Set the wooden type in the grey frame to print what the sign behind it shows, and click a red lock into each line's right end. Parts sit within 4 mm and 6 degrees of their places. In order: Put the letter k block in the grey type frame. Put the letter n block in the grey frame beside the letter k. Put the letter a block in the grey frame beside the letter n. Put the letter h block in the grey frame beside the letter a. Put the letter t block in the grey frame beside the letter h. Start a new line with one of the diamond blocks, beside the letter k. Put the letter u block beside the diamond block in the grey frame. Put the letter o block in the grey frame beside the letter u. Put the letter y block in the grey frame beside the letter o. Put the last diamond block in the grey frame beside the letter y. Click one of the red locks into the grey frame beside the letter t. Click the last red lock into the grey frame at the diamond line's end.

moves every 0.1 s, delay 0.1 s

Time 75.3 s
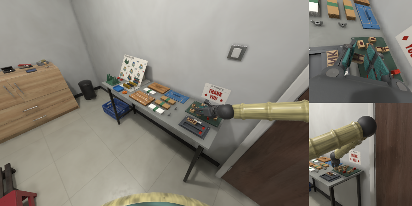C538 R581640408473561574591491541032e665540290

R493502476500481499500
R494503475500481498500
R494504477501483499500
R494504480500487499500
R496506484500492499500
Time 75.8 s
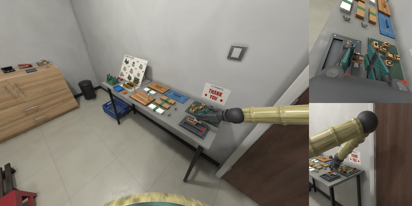C538 R578641395450561562571488569032e666535283

R497506489500496499500
R498506494500498500500
R499505498
R499504500
hold
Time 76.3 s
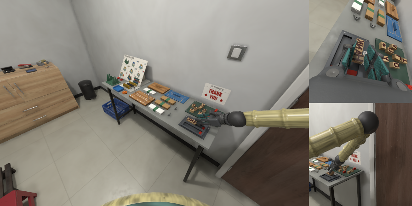C538 R577644390446561557565488575032e667535282

hold
R500499500
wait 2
R500503500
R500506500
R500508500
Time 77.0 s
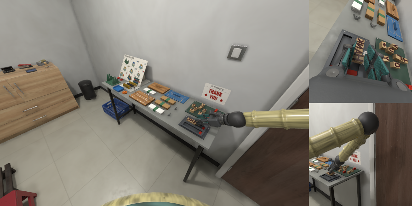C538 R577645390446561557565488575032e667536282

R499507500
R498504499
R497502498499501501500
R499503500496501503500
R501504503494500505500
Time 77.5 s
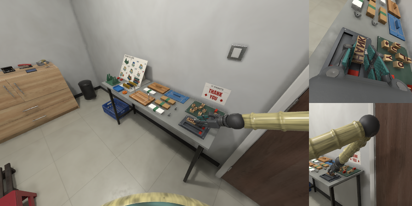C538 R576648390446561557566488575032e668540283

R499504505494499506500
R498503505495500504500
R499502503
R499501501
hold
